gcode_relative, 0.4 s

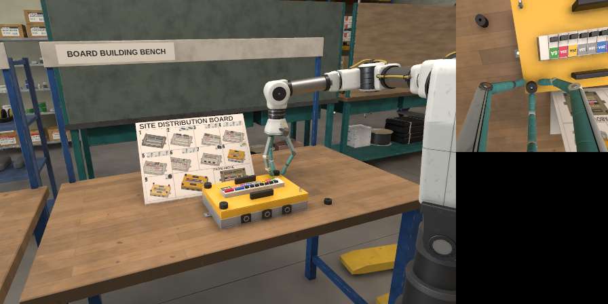R 543 -191 75, -1 0 -100, 91 41 -1, 32, tips 0 -23 200, 19 11 200, -19 11 200. Base. Camera -21 723 497, 63 -72 -30, -76 -65 -3

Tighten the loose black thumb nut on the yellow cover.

G91 G1 X0.4 Y-0.5 Z0.0 A0.0 B-0.2 C-6.4 S17.3
M100 (thumb) 0.0 8.3 0.0
M100 (index) -5.2 -3.5 0.1
M100 (middle) 7.1 -4.5 0.1
